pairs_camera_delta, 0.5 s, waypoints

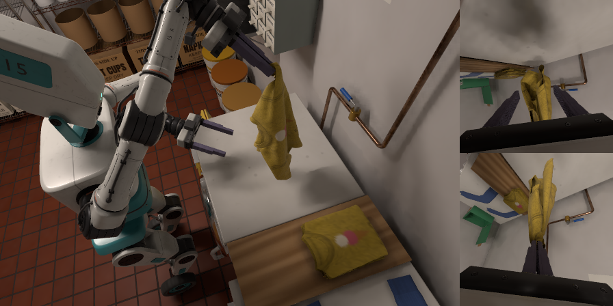R 97 -208 669, 78 56 29, 38 -78 49, 3. L -13 -38 992, 95 31 -4, 28 -81 52, 90. Base. Camera 947, -11 -57 -82

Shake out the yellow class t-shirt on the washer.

R: position x=+0 y=+0 z=+0 rotation rx=+0.0 ry=+0.1 rz=+0.0 grip=+1 | L: position x=+0 y=+0 z=+0 | base forward=+0 left=+0 turn_left=+0.0
